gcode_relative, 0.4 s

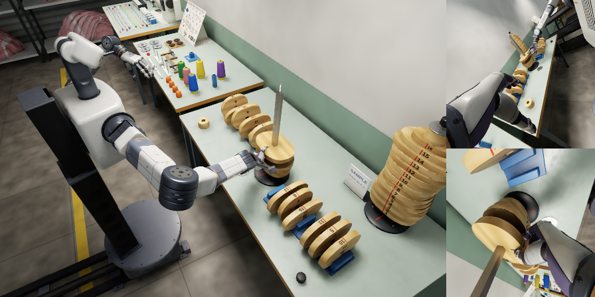R 529 -452 186, 92 39 -2, -3 2 -100, 3, tips 16 40 123, 15 71 125, 6 45 63, -10 43 56, -22 42 51. L 355 251 334, 12 -32 -94, -32 88 -34, 96, tips 15 12 123, 21 -106 124, 4 -106 125, -13 -107 122, -28 -104 102. Base. Camera -110 -998 998, 44 58 -69, 76 -65 -6

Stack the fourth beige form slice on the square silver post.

T1 G91 G1 X-0.3 Y-0.1 Z-12.5 A0.0 B-0.2 C-0.4 S0.0
